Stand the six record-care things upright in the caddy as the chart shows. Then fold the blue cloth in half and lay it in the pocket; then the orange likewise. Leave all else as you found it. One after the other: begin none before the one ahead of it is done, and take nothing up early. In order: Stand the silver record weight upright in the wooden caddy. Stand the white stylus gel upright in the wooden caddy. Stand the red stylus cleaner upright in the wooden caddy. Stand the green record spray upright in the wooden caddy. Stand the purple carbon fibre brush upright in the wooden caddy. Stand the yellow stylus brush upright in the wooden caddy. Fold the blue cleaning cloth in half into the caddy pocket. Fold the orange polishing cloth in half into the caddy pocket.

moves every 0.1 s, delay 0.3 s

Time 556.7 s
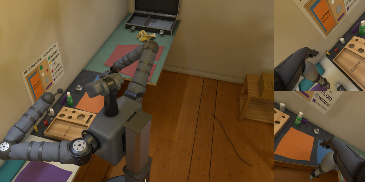C540 R449791609500600500416500554096t515488623i521606624m504606625r487607622l472604602e528692575 L369767504500600500584500446096t515512623i521394624m504394625r487393622l472396602e358736418

hold
R500497500 L500497500
R500490500e500491500 L500491500e500491500
R500482500e500482500 L500482500e500482500
R500476500e499476498 L500476499e500477500
R501475500e498475497 L501475499e500478500
R500476500e500477498 L500477500e500478500
R500480499e500480500 L500480500e500480500
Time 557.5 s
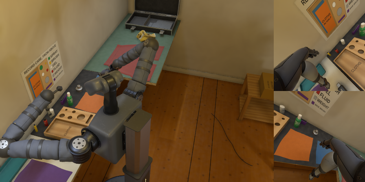C540 R449784609500600500416500554096t515488623i521606624m504606625r487607622l472604602e527685574 L369760504500600500584500446096t515512623i521394624m504394625r487393622l472396602e358730418

R500486500e501485504 L500485500e500483499
R500493500e502493505 L500493500e500490499
Re501499503
hold
hold
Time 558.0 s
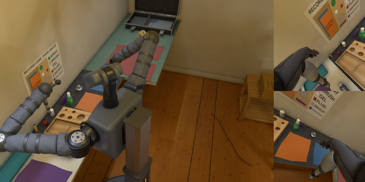C540 R449775609500600500416500554096t515488623i521606624m504606625r487607622l472604602e528676575 L369751504500600500584500446096t515512623i521394624m504394625r487393622l472396602e358720418

hold
hold
B500500496
B500500490
B500500481
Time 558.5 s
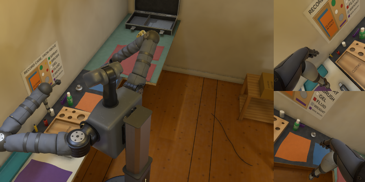C540 R449775609500600500416500554096t515488623i521606624m504606625r487607622l472604602e528676575 L369751504500600500584500446096t515512623i521394624m504394625r487393622l472396602e358720418

B500500474
R502500501 L501499501 B500500466
B500500460
R501500500 B500500453
B500500447
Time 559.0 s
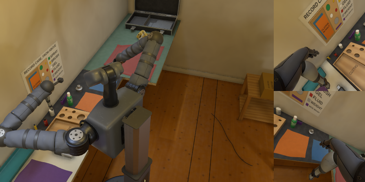C540 R461775612500600500420500560096t515488623i521606624m504606625r487607622l472604602e536676572 L373751512500600500580500440096t515512623i521394624m504394625r487393622l472396602e355720428

B500500442
R501500500 L501500501 B500500437
B500500432
R501500500 B500500427
B500500424
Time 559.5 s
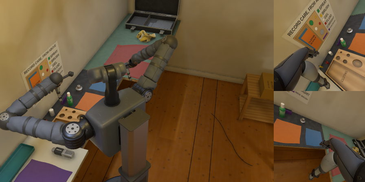C540 R492775613500600500434500575096t515488623i521606624m504606625r487607622l472604602e558676559 L386751535500600500566500425096t515512623i521394624m504394625r487393622l472396602e351720455

B500500421
B500500419
B500500417
R501500499 B500500416
B500500416
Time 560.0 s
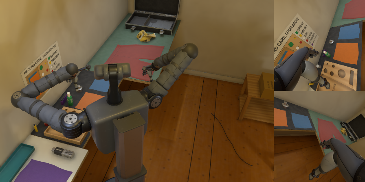C540 R536775605500600500458500591096t515488623i521606624m504606625r487607622l472604602e583676534 L412751560500600500542500409096t515512623i521394624m504394625r487393622l472396602e355720494

B500500417
B500500418
B500500420
B500500423
B500500426
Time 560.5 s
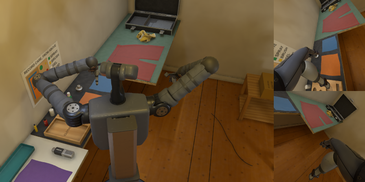C540 R579775582500600500489500599096t515488623i521606624m504606625r487607622l472604602e601676499 L446751578500600500512500401096t515512623i521394624m504394625r487393622l472396602e372720533

R499499500 B500500429
B500500434
B500500440
B500500446
L499500500 B500500451
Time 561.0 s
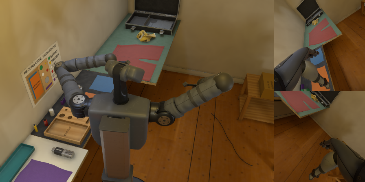C540 R608775552500600500516500599096t515488623i521606624m504606625r487607622l472604602e607676466 L480751584500600500484500401096t515512623i521394624m504394625r487393622l472396602e396720561

B500500457
R499500501 L499500500 B500500464
B500500472
B500500479
B500500486
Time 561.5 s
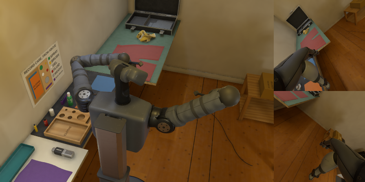C540 R622775529500600500533500594096t515488623i521606624m504606625r487607622l472604602e606676445 L501751583500600500467500406096t515512623i521394624m504394625r487393622l472396602e415720575

R499499501 L498500500
B503500499
B508500500
B516500500
B523500501
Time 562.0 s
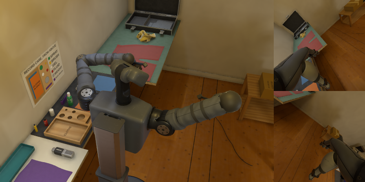C540 R625775523500600500538500593096t515488623i521606624m504606625r487607622l472604602e605676440 L507751582500600500463500407096t515512623i521394624m504394625r487393622l472396602e420720578

B530500501
B536500501
B543500500
R500501501 B549500500
B554500500
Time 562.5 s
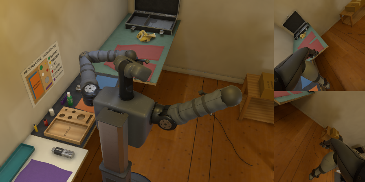C540 R630775536500600500537500593096t515488623i521606624m504606625r487607622l472604602e611676453 L512751595500600500463500407096t515512623i521394624m504394625r487393622l472396602e425720591

R501501502 B558500500
B562500500
L500500501 B565500501
B568500501
B571500500
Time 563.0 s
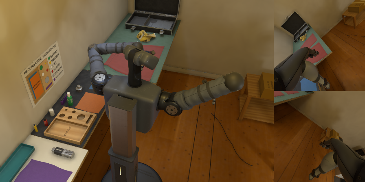C540 R641775564500600500537500593096t515488623i521606624m504606625r487607622l472604602e622676480 L523751623500600500463500407096t515512623i521394624m504394625r487393622l472396602e436720619

B572500500
B572500500
B572500500
B571500500
B570500501
